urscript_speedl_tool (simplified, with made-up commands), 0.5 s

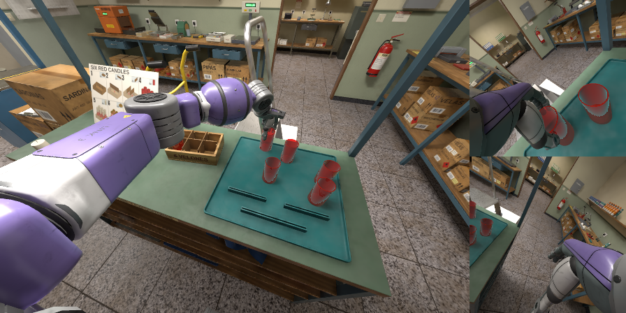R 503 203 -2, 0 100 0, 55 0 83, 96, tips 15 -12 123, 21 106 124, 4 106 125, -13 107 122. L 141 405 531, 0 100 0, -56 0 -83, 47, tips 15 -14 124, 24 -76 125, 7 -76 125, -10 -40 60. Base. Camera 509, 0 72 70, 100 0 0

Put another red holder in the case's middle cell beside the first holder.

right: speedl(in_tool([0.000, 0.000, 0.000, 0.00, 0.00, 0.00]), a=5)
right: rq_move(0)
right: set_thumb([0.000, 0.000, 0.000])
right: set_index([0.000, 0.000, 0.000])
right: set_middle([0.000, 0.000, 0.000])
right: set_ring([0.000, 0.000, 0.000])
left: speedl(in_tool([-0.146, 0.124, -0.085, 0.00, 0.01, 0.09]), a=5)
left: rq_move(170)
left: set_thumb([0.000, 0.000, 0.000])
left: set_index([0.000, 0.000, 0.000])
left: set_middle([0.000, 0.000, 0.000])
left: set_ring([0.000, -0.003, -0.006])
set_base([0.000, 0.000, 0.000])
